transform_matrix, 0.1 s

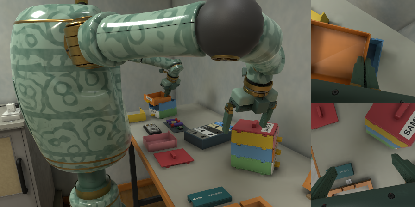R 441 -257 200, 3 35 -94, 100 -8 1, 110. L 490 545 123, -13 46 -88, 95 31 1, 2. Base. Camera 10 -809 454, 28 93 -25, 95 -30 -6
right matrix: 0.071 0.997 0.033 0.441 0.933 -0.079 0.351 -0.257 0.353 0.006 -0.936 0.200; gripper: 0.110
left matrix: -0.275 0.952 -0.134 0.490 0.835 0.306 0.458 0.545 0.477 0.014 -0.879 0.123; gripper: 0.002
base: 0.000 0.000 0.000

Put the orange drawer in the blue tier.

right matrix: 0.071 0.997 0.033 0.441 0.933 -0.078 0.351 -0.257 0.353 0.006 -0.936 0.200
left matrix: -0.274 0.954 -0.117 0.491 0.865 0.298 0.404 0.545 0.420 0.009 -0.907 0.116; gripper: 0.000
